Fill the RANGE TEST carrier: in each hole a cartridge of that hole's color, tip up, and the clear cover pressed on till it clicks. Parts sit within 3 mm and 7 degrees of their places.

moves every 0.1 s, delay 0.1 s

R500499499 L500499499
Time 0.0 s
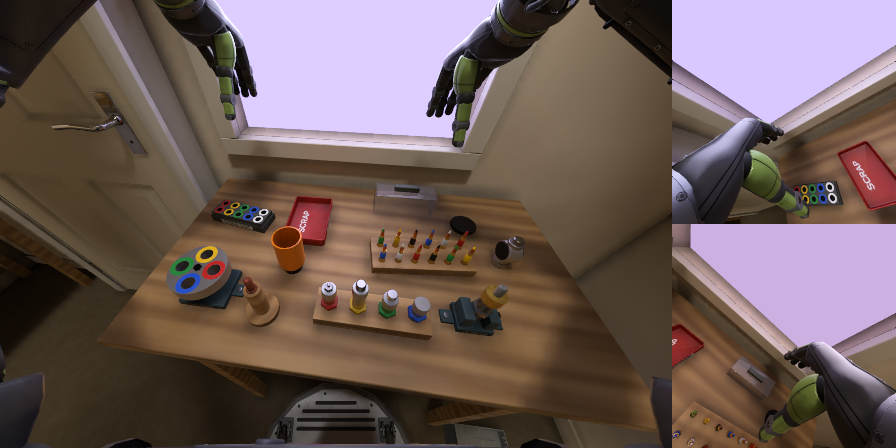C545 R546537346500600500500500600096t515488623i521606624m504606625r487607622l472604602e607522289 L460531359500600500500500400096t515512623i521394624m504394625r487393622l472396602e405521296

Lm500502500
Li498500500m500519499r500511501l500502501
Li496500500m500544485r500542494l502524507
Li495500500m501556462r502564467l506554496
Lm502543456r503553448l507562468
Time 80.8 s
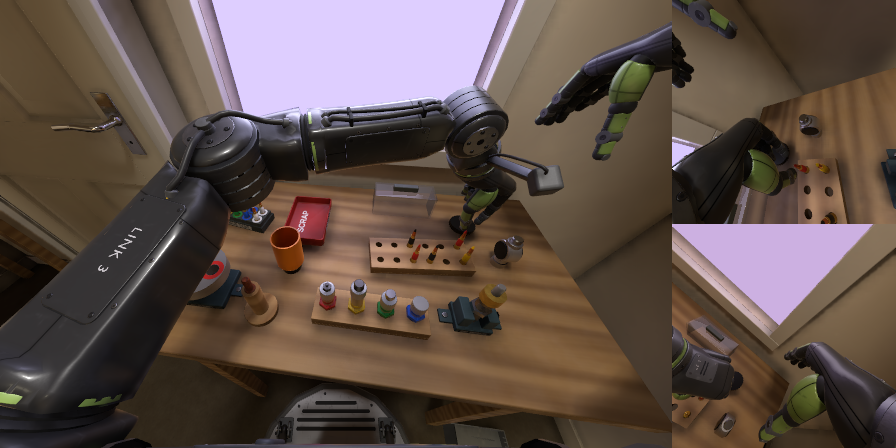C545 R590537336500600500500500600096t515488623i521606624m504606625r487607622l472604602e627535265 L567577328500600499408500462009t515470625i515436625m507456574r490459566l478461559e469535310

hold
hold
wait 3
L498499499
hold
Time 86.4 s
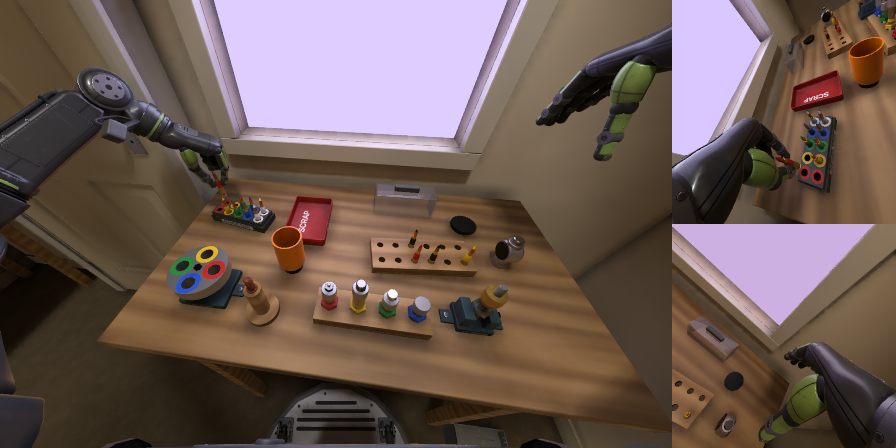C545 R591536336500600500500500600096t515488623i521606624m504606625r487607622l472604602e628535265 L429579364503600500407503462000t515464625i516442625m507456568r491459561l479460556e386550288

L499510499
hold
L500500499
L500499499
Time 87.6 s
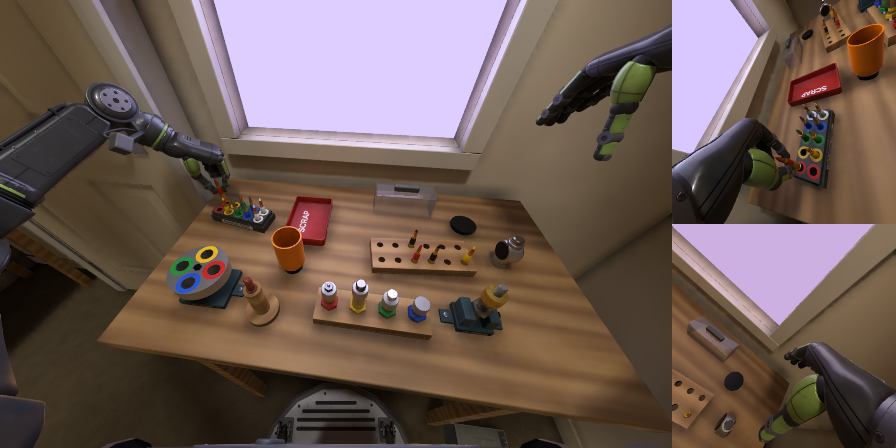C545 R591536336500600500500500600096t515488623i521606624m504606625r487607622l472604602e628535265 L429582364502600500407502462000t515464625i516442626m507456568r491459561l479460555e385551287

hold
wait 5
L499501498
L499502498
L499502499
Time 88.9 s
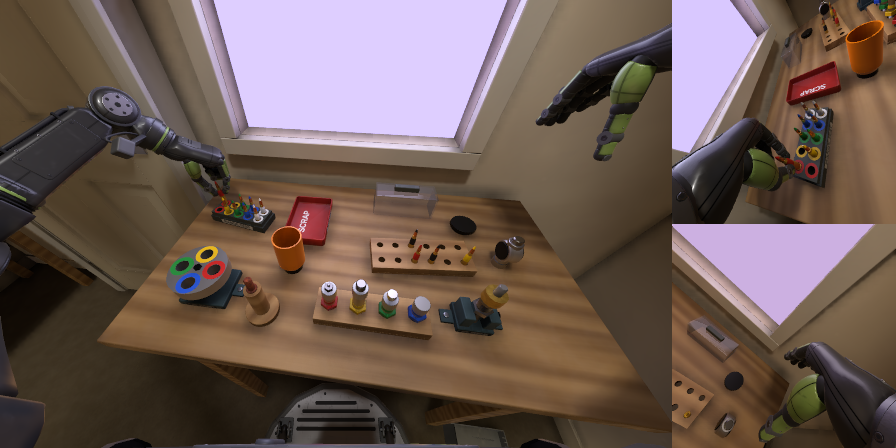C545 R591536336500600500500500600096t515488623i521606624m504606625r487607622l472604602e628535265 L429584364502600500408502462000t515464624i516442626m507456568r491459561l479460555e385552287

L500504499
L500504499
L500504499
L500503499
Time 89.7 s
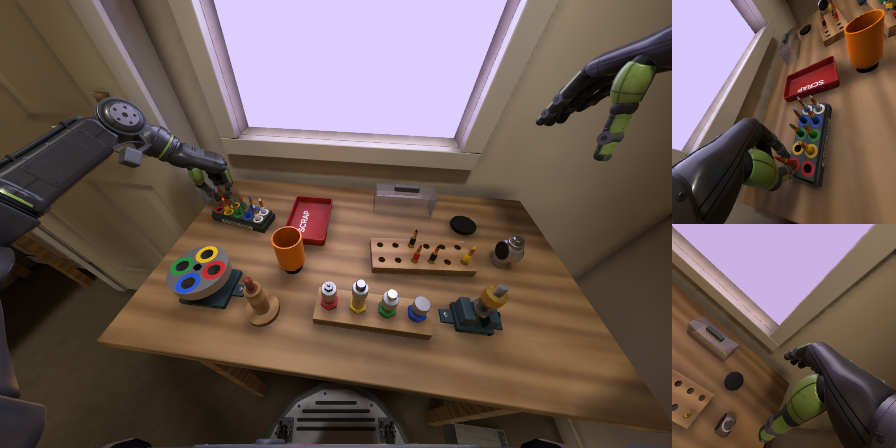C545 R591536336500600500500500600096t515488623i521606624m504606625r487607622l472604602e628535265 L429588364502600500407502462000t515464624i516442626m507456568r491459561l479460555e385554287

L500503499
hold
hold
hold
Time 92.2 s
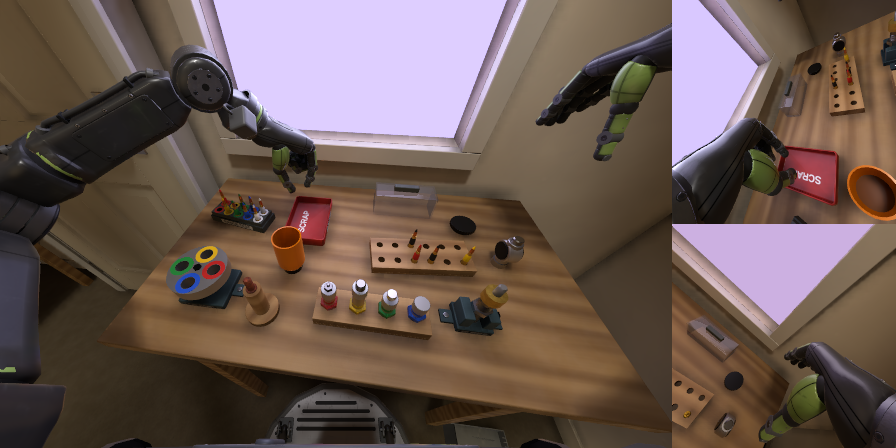C545 R591537336500600500500500600096t515488623i521606624m504606625r487607622l472604602e627535265 L488566344501600500415500447009t515470625i515436626m506456574r490460566l479461559e402542301

L550497482500496500500
L551497482500496499500
L551498482500496499500
L550499482500496500500
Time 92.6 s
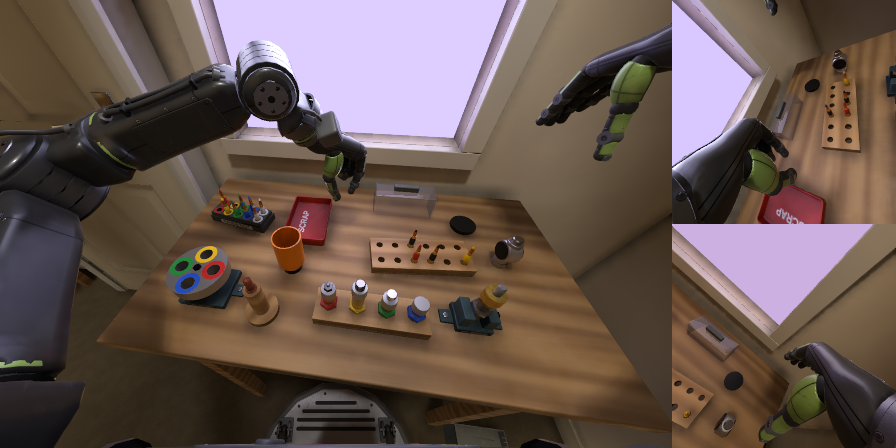C545 R591537336500600500500500600096t515488623i521606624m504606625r487607622l472604602e627535265 L511566337501600500418500442009t515470625i515436626m506456574r490460566l479461559e417537309

L550499483500495500500
L550500482500495500500
L550501482501496500500
L550502482501496500500
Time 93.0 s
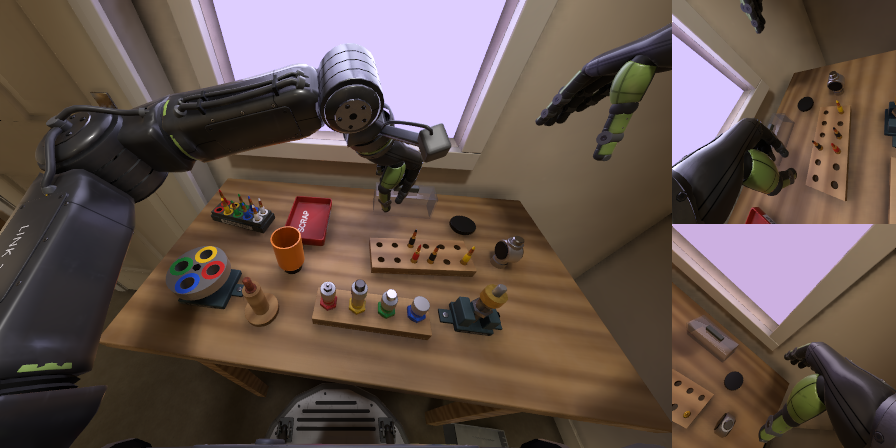C545 R590537336500600500500500600096t515488623i521606624m504606625r487607622l472604602e627535265 L530566330500600500422500437009t515470625i515436626m506456574r490460566l479461559e433534312

L549504482500496500500
L549506482500496500500
L548508483500496500500
L543510484500496499500
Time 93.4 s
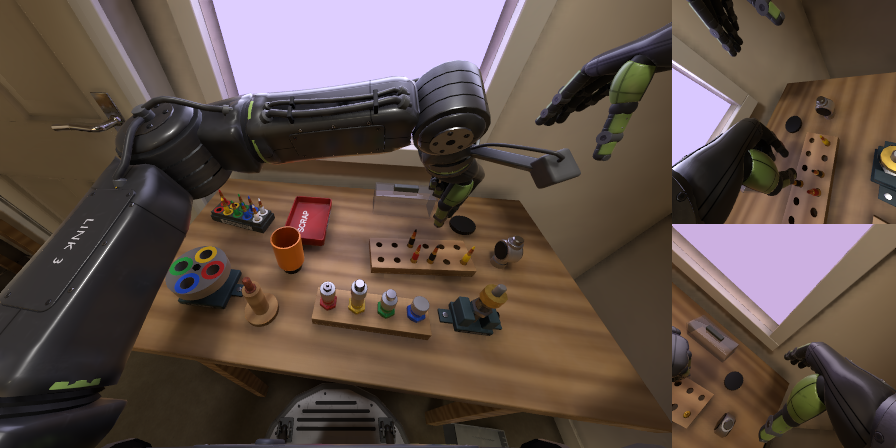C545 R590537336500600500500500600096t515488623i521606624m504606625r487607622l472604602e627535265 L552569323499600499426499433009t515470625i515436626m506456574r490460566l479461559e455531312

L535513487501497499500
L523515491
L511514495500499499500
L503510498
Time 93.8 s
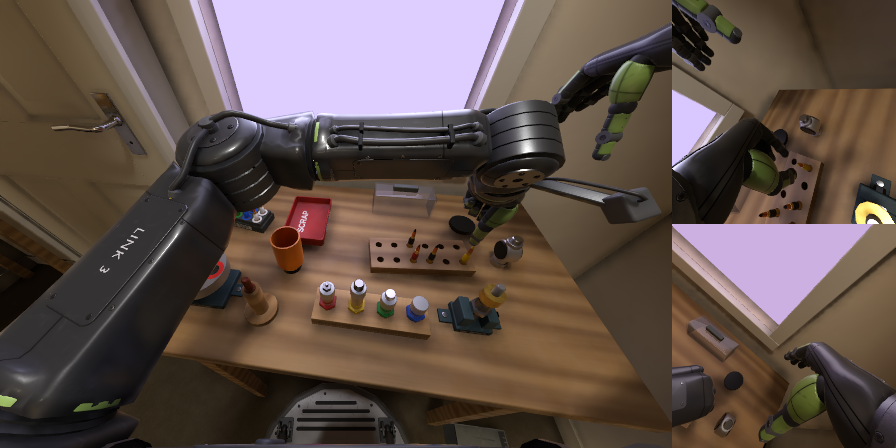C545 R590537336500600500500500600096t515488623i521606624m504606625r487607622l472604602e626535266 L566576318500600500429499430009t515470625i515436626m506456574r490460566l479461559e471534309

L500504499500500500500
hold
hold
hold
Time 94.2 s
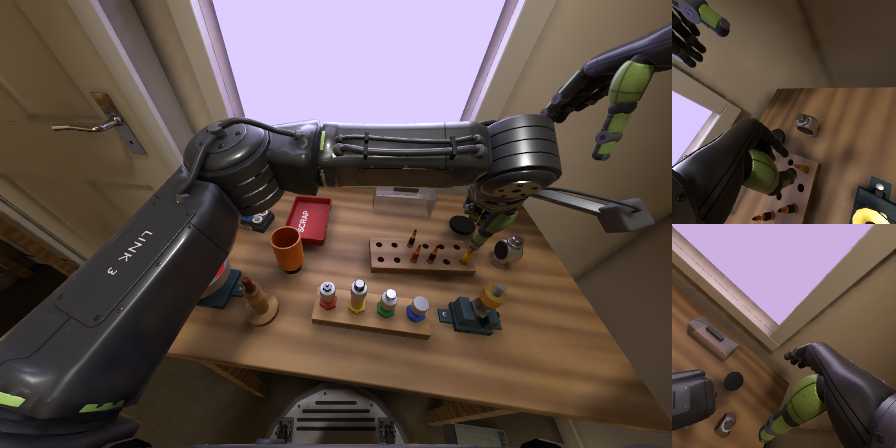C545 R590537336500600500500500600096t515488623i521606624m504606625r487607622l472604602e627535266 L567577318500600500429499430009t515470625i515436626m506456574r490460566l479461559e472535309

hold
L499500499
L499506499
L499513498
L499520498
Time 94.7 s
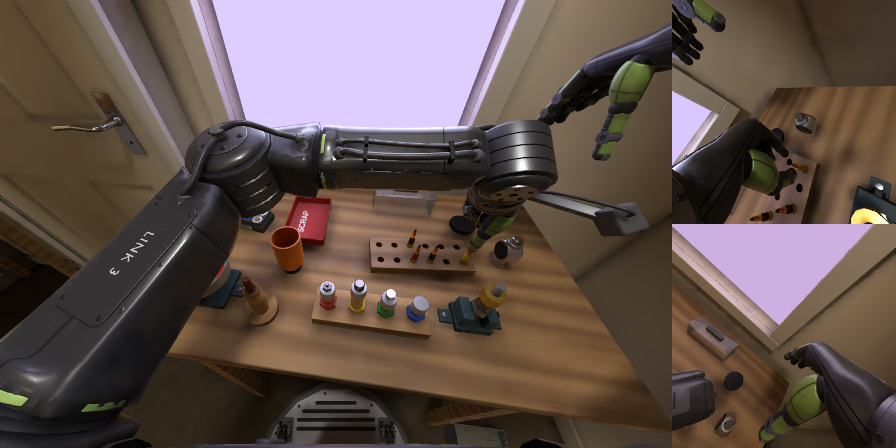C545 R590537336500600500500500600096t515488623i521606624m504606625r487607622l472604602e627535266 L567579318500600499429499430009t515470625i515436626m506456574r490460566l479461559e472535309

L499523499
L499519499
L499513499t500494500i501506500
L499507499
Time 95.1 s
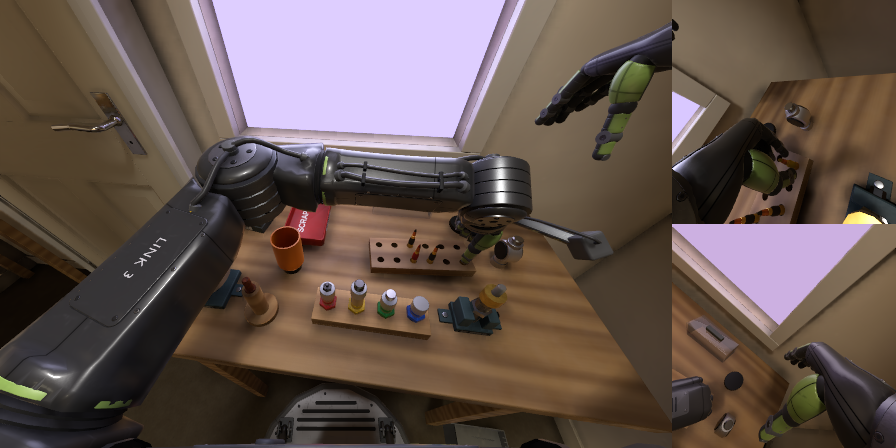C545 R590537336500600500500500600096t515488623i521606624m504606625r487607622l472604602e627535265 L567589318500600499429499430008t515469625i515437626m506456574r490460566l479461559e472541310

Li501507500
Lt500495500i501507500
Lt500498499i500504499
Lt501495498i501505497m500500498r500500498l500500498
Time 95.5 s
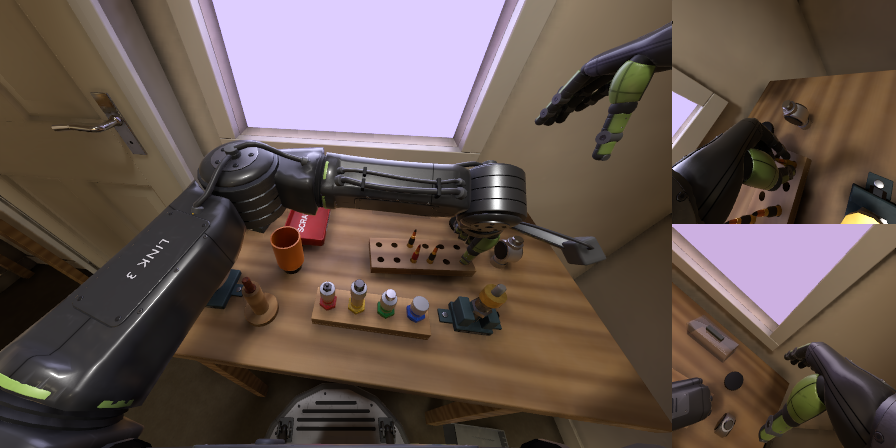C545 R590537336500600500500500600096t515488623i521606624m504606625r487607622l472604602e627535266 L567589318500600500429499430001t515465625i516442627m506456574r490460566l479461559e472541310

Li501505497m500500497r500500497
L499498499t500493498i501507498l500500497
L499492499m500500497r500500497
L499483499t500494499m500500497r500500497l500499498
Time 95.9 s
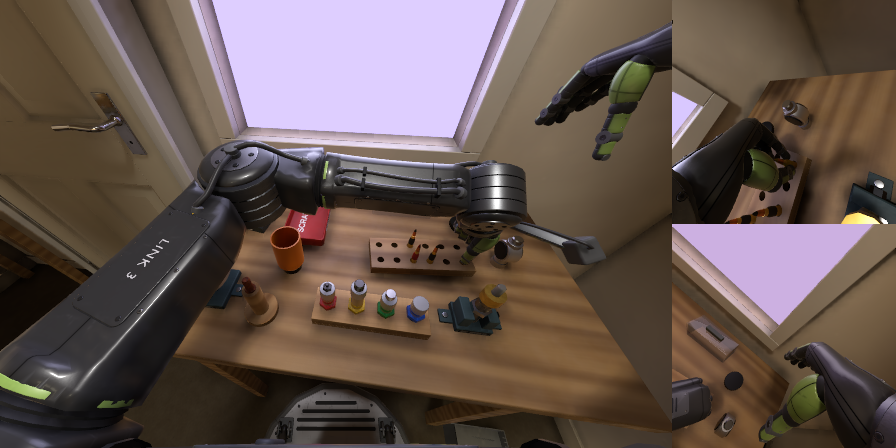C545 R590537336500600500500500600096t515488623i521606624m504606625r487607622l472604602e627535265 L567589318500600499429499430001t515465624i516442626m506456571r490460564l479461557e472541310

L499473499e501481496
L498467500e500472494
L492468502e494471495
L484473504500501500500e486473497
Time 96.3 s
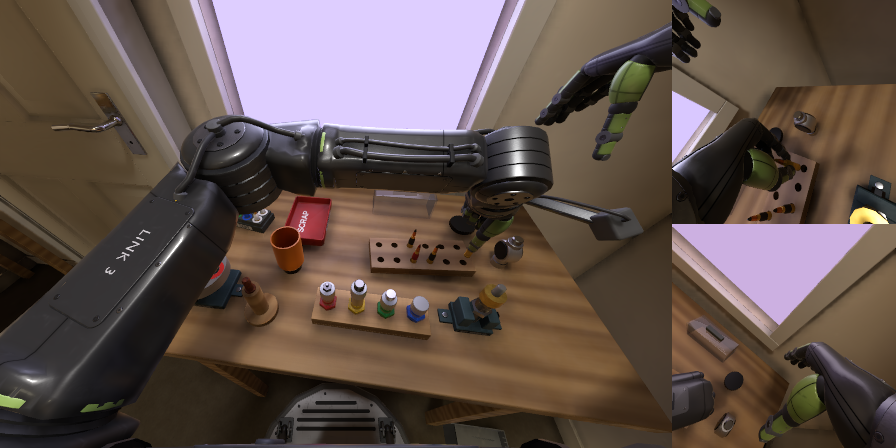C545 R590537336500600500500500600096t515488623i521606624m504606625r487607622l472604602e627535266 L566578318500600500429499430001t515465625i516443626m507456569r490460561l478460555e472534309

L471478508500502500500e472481502
L459482512500502499500e461490506
L452485515500503499500
L450488516500503500500
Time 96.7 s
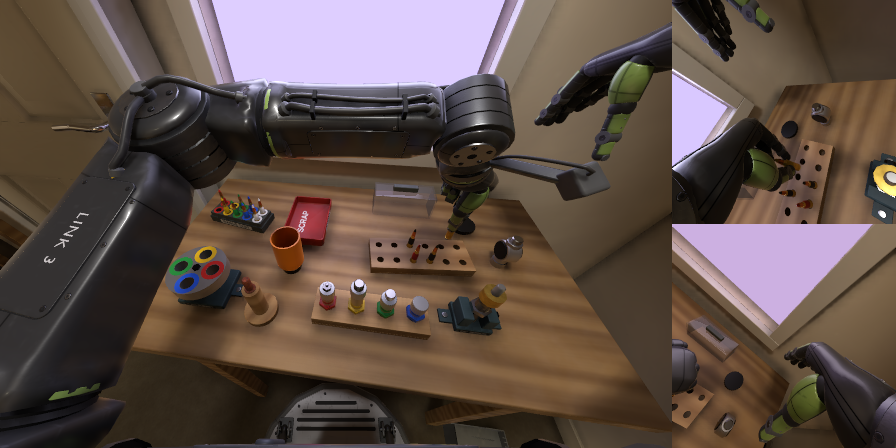C545 R590537336500600500500500600096t515488623i521606624m504606625r487607622l472604602e627535266 L552569323500600500427500432001t515465625i516443626m507456569r490460561l478460555e459525310

L450490515500503500500
L449492515500503500500
L449493515500503500500
L449495516500503500500
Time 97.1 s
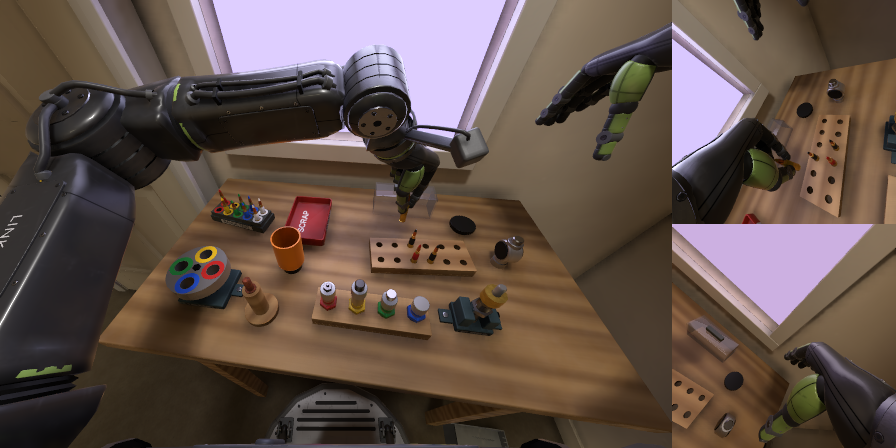C545 R590537336500600500500500600096t515488623i521606624m504606625r487607622l472604602e627535265 L531565330501600500424501435001t515465625i516443626m507456569r490460561l478460555e437527311

L449496516500503501500
L449496516500503501500
L449496515500503500500
L448497515
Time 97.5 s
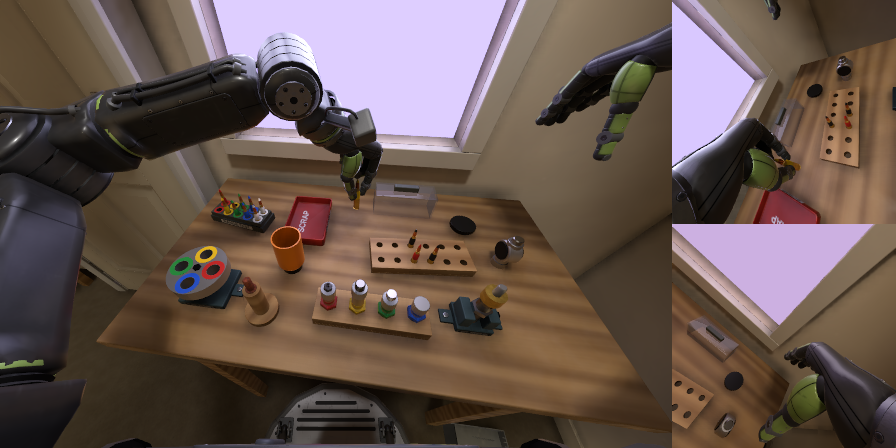C545 R590537336500600500500500600096t515488623i521606624m504606625r487607622l472604602e627535265 L509564337501600501421501439001t515465625i516443626m507456569r490460561l478460555e418532308

L448498516500502500500
L449499516500503500500e468510483
L449500516500503500500e471508482
L449500516500503500500t502493498r500499499
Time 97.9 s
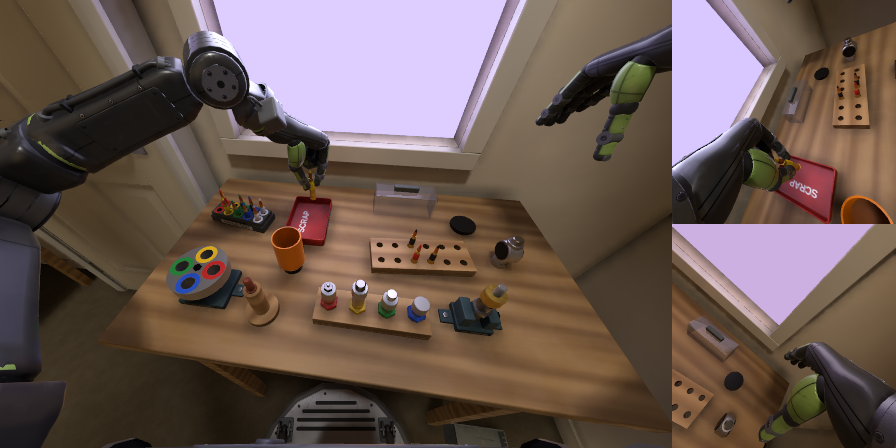C545 R591537336500600500500500600096t515488623i521606624m504606625r487607622l472604602e627535265 L486564344501600500419501442001t515465625i516443626m507456569r490460561l478460555e402538301

L449501515501503500500
L449502515501503500500
L449504516500503500500
L449506516500503500500
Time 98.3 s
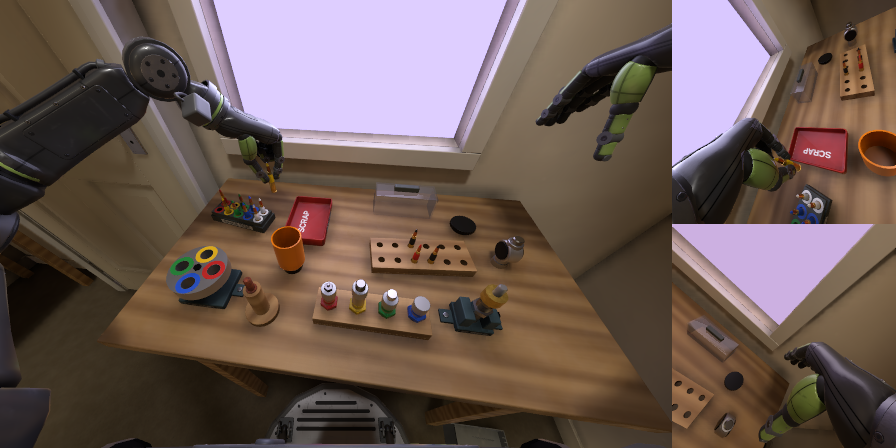C545 R591537336500600500500500600096t515488623i521606624m504606625r487607622l472604602e627535265 L464564352502600501416502445000t516465625i516443626m507456569r490459561l478460555e391543293

L450508515500503500500e488506488
L451510515500503500500e490505489
L458513513
L468517509501502501500
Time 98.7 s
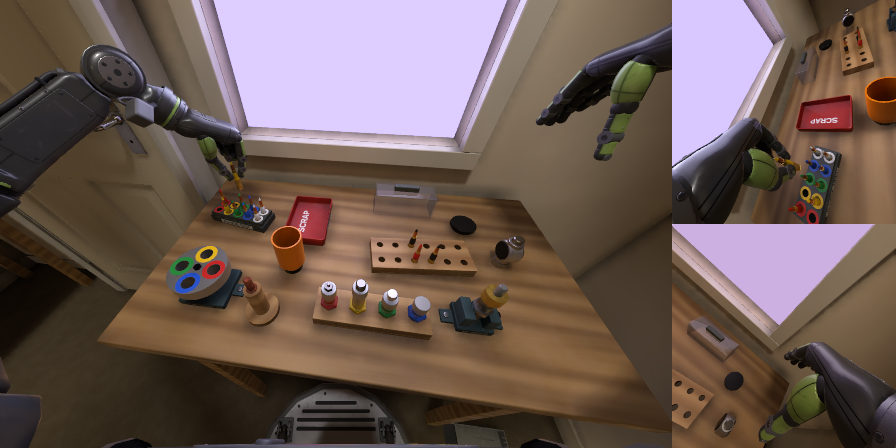C545 R591536336500600500500500600096t515488623i521606624m504606625r487607622l472604602e628535265 L441569360503600501414503449000t516465625i516443626m507456569r490459561l478460555e385547287

L481522505
L493524501t499493498
L499521499
L500515499
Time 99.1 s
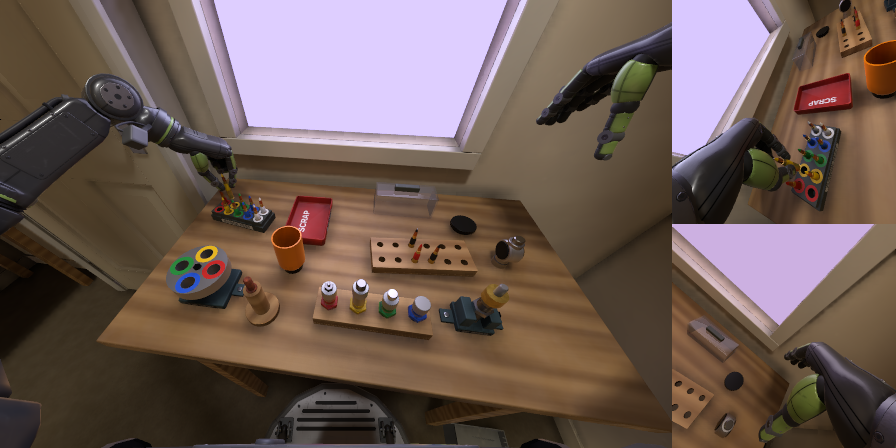C545 R591536336500600500500500600096t515488623i521606624m504606625r487607622l472604602e628535265 L436578361502600501413502450000t515465625i516443626m507456569r490459561l478460555e384551285

L500508499
hold
hold
hold
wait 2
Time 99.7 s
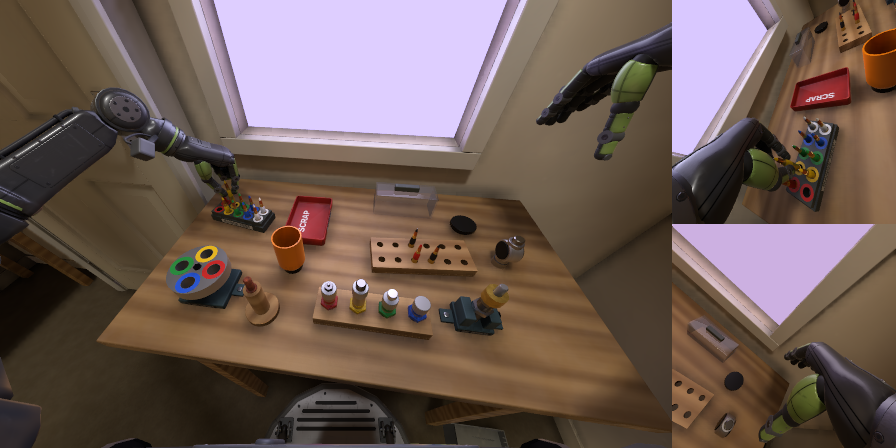C545 R591536336500600500500500600096t515488623i521606624m504606625r487607622l472604602e627535265 L436582361502600501413502450000t515465625i516443626m507456569r490459561l478460555e383553285

L501499499
L501500499
L500502499
L500503499
L500503500
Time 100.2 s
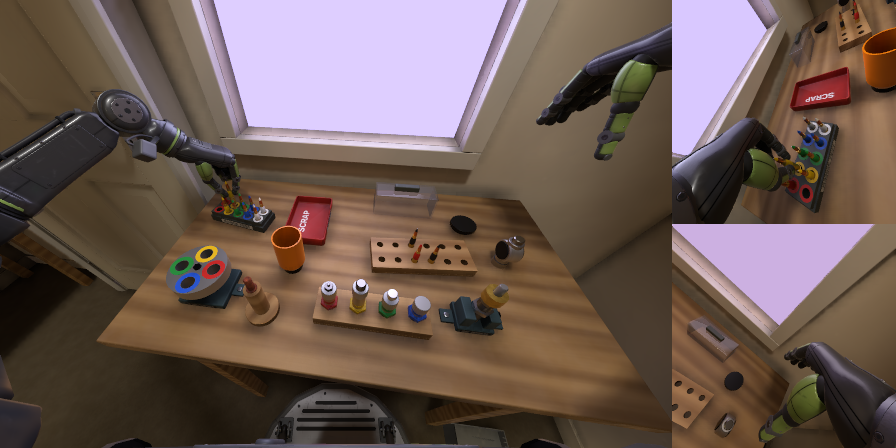C545 R591536336500600500500500600096t515488623i521606624m504606625r487607622l472604602e627535265 L436583361502600501413502450000t515465625i516443626m507456569r490459561l478460555e383553285

L500503500
L500503499
L499504498
L499504499
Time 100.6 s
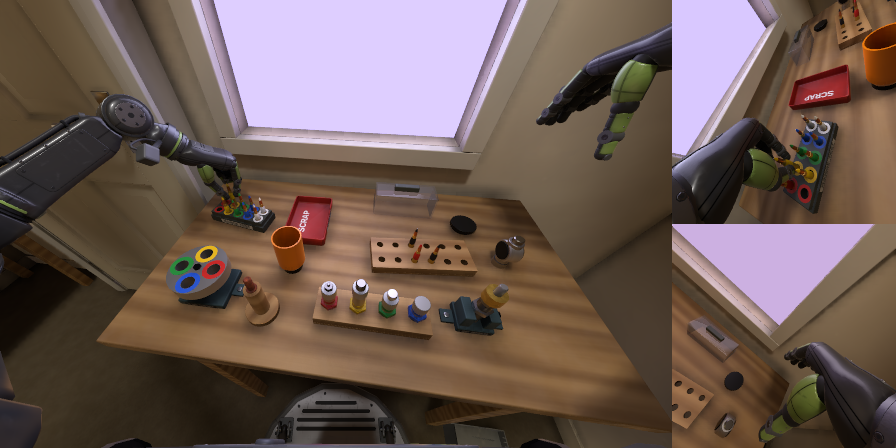C545 R591536336500600500500500600096t515488623i521606624m504606625r487607622l472604602e627535265 L436584361502600501413502450000t515465625i516443626m507456569r490459561l478460555e383554285

L500504499
L500504499
L500504499
L500504499
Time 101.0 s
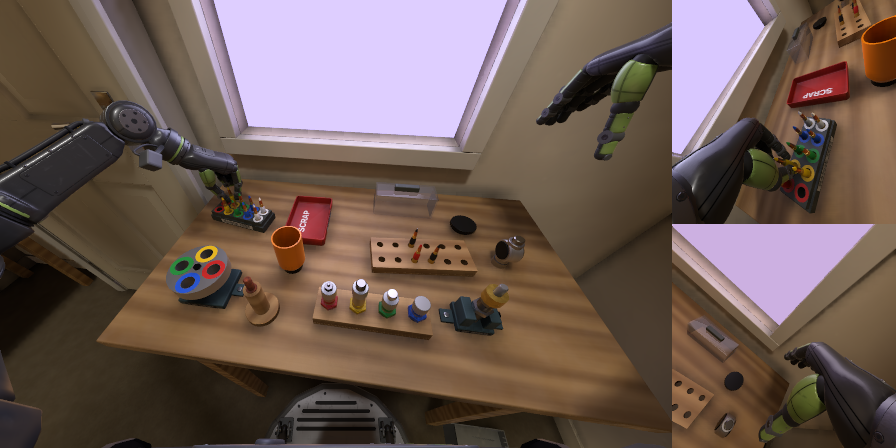C545 R591536336500600500500500600096t515488623i521606624m504606625r487607622l472604602e627535265 L436587361502600501413502450000t515465625i516443626m507456569r490459561l478460555e383555284

L500504499
L500504499
L500502499
hold
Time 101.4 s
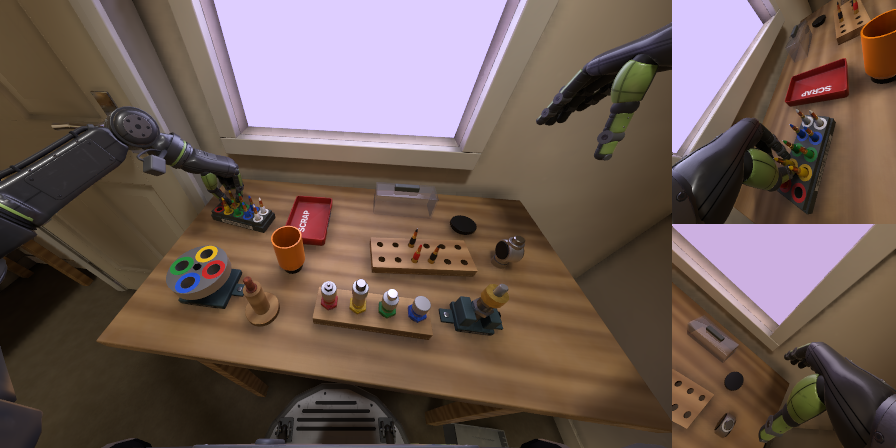C545 R591536336500600500500500600096t515488623i521606624m504606625r487607622l472604602e627535265 L436589361502600501413502450000t515465625i516443626m507456569r490459561l478460555e383555284

hold
L499499499t500497499i500503499
L499500499t499500500i500501500
Lt500502500i500498500
L500498499t500504500i499496500
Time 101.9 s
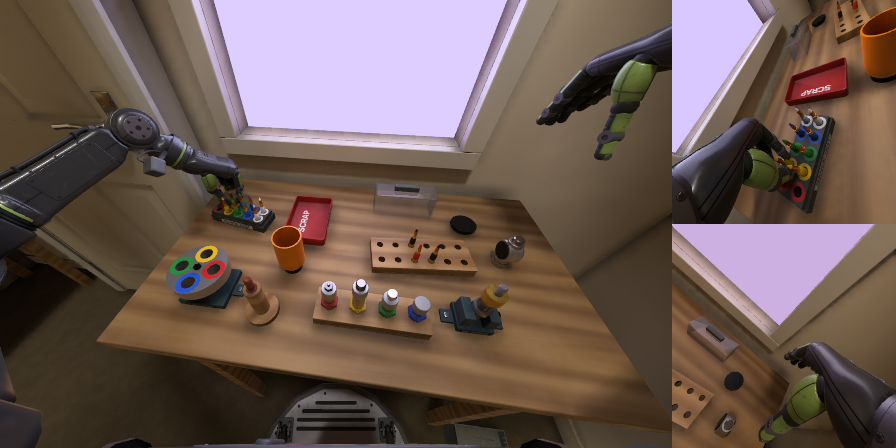C545 R591536336500600500500500600096t515488623i521606624m504606625r487607622l472604602e627535265 L436589361502600501413502450002t514466625i516442626m507456569r490459561l478460555e383556284

L500494499t500506499i499492499m500500501r500500501l500500501
L500487499t500505499i499494499m500501503r500500502l500501502
L501481500t501502500i500497500m500501504l501501503
L501475499r500500502
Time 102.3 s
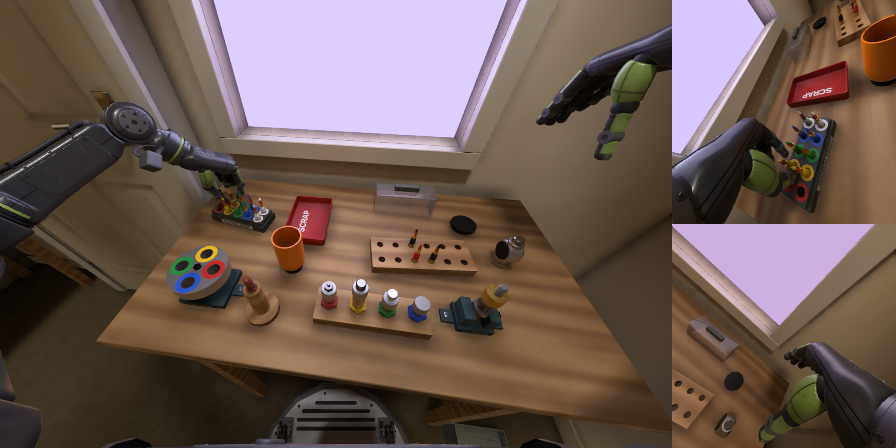C545 R591536336500600500500500600096t515488623i521606624m504606625r487607622l472604602e628535265 L436585361502600501413502450010t514471624i515435625m507457571r490459562l478461557e383554285

L506473497500499500500m500500502r500500502
L516476493500498500500m500500502r500500502l500500502
L529480488500497500500r500500502
L539483484499496500500l500500501
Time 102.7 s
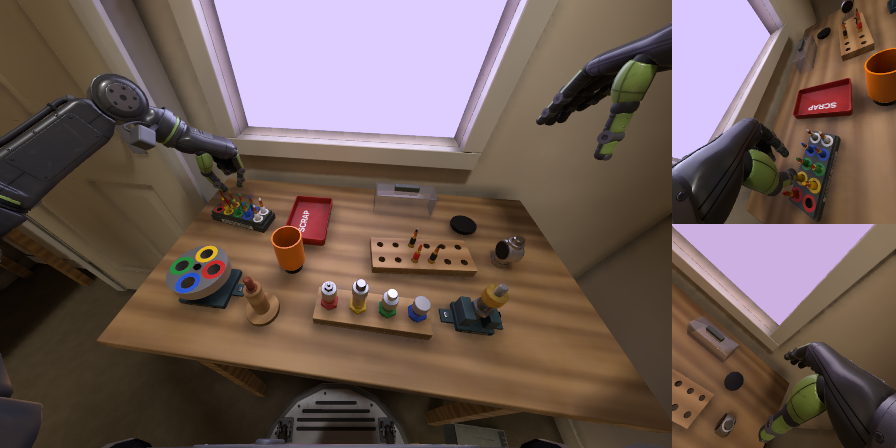C545 R591536336500600500500500600096t515488623i521606624m504606625r487607622l472604602e628535265 L441576359502600501414502448009t515471624i515436626m507457573r490459564l479461559e384551286

L544485482500496500500r500501501
L546488481500495500500
L547490480500495500500
L547492480499495500500
